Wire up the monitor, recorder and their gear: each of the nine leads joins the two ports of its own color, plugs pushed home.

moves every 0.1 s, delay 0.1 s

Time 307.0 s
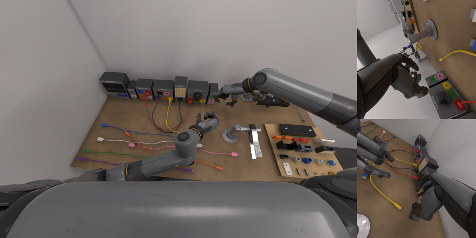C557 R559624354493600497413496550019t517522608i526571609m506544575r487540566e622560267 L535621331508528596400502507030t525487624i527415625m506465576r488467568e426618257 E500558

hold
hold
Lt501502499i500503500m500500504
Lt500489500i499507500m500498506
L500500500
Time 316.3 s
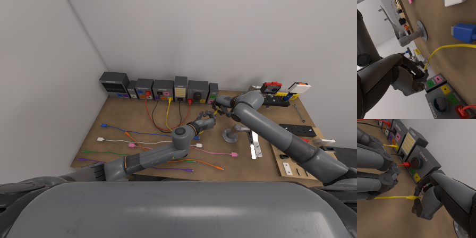C557 R554639352495600504453494588000t516535607i525554609m506545565r486542558e614589252 L538629337521523595403497522015t520474624i525432625m506451619r488467568e424616262 E500558

R491496499500495500500 L505503503
R496500499 L501500500
hold
hold
hold
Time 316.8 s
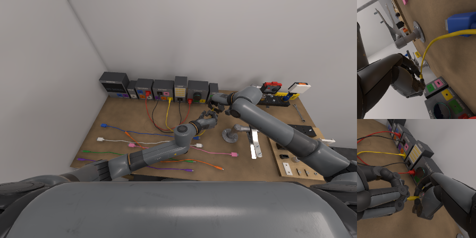C557 R548636351495600503445494583000t516535607i525554609m506545564r486542557e614587255 L541632339525522594404496527015t520474624i525433625m506451619r488467568e426616264 E500558

L505502501
L511504503501499499500
L515506508502499499500
L515507511502499499500
L510504509
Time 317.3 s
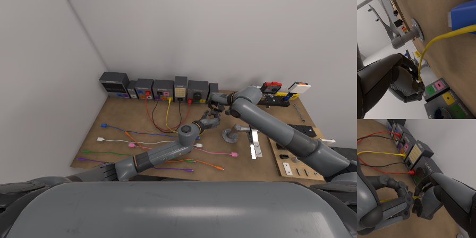C557 R548635351494600503445494583000t516535607i525554609m506545564r486542557e614587255 L546634342524520595403496525015t520474624i525432625m506451619r488467568e432618262 E500558

R500500500t504510495 L504502505
hold
hold
Lt500489500i499507500
hold
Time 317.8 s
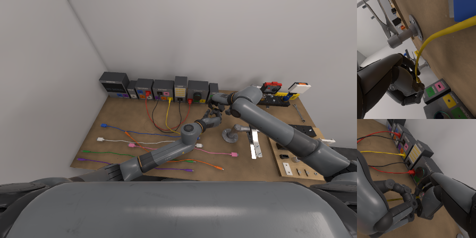C557 R549636352494600503445494583000t515535607i525554609m506545564r486542557e615587255 L548634343524519595403497525014t520473624i525432625m506453618r488467568e437619261 E500558

Li499508500
R499500499500500500500 Lt500495499i499508500
Lt500493498
Lt500491498
Lt500490497i500505499
